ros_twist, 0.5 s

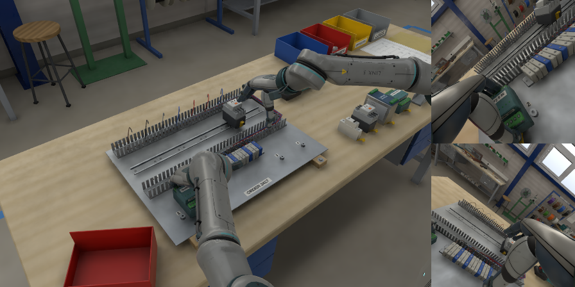R 635 -151 225, 16 3 -99, 96 -22 15, 93, tips 15 -10 122, 21 104 119, 4 105 123, -13 106 120, -28 102 98. L 680 55 35, 0 0 -100, -97 23 0, 85, tips 15 2 123, 21 -99 121, 4 -97 123, -13 -97 119, -28 -94 102. Camera 241 479 766, 48 -57 -67, -77 -64 0

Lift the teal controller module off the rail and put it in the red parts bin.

right_twist: {linear: {x: 0.000, y: 0.000, z: 0.000}, angular: {x: 0.00, y: 0.00, z: 0.00}}
right_gripper: {position: 0.093}
right_thumb: {thumb_x: 0.000, thumb_y: 0.000, thumb_z: 0.000}
right_index: {index_x: 0.000, index_y: 0.000, index_z: 0.000}
right_middle: {middle_x: 0.000, middle_y: 0.000, middle_z: 0.000}
right_ring: {ring_x: 0.000, ring_y: 0.000, ring_z: 0.000}
right_little: {little_x: 0.000, little_y: 0.000, little_z: 0.000}
left_twist: {linear: {x: -0.013, y: 0.004, z: 0.115}, angular: {x: 0.00, y: 0.01, z: 0.00}}
left_gripper: {position: 0.070}
left_thumb: {thumb_x: 0.000, thumb_y: 0.000, thumb_z: 0.000}
left_index: {index_x: 0.000, index_y: 0.000, index_z: 0.000}
left_middle: {middle_x: 0.000, middle_y: 0.000, middle_z: 0.000}
left_ring: {ring_x: 0.000, ring_y: 0.000, ring_z: 0.000}
left_little: {little_x: 0.000, little_y: 0.000, little_z: 0.000}
